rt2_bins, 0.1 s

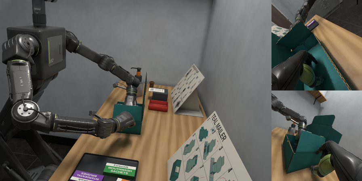R 513 -129 870, 10 66 -74, 54 59 60, 29, tips 15 16 124, 15 76 125, 7 44 74, -10 40 66, -21 39 60. L 492 43 817, -1 -1 -100, -6 100 -1, 30, tips 16 -15 124, 15 -76 125, 6 -43 70, -10 -41 62, -21 -40 55. Base. Camera 634 -1111 1394, -8 94 -32, 99 12 8

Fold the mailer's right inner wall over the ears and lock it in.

0 127 138 136 123 126 135 177 128 128 128 128 128 128 128 128 128 128 128 128 128 128 128 128 128 128 128 128 128 215 128 128 128 128 128 128 128 128 128 128 128 128 128 128 128 128 128 128
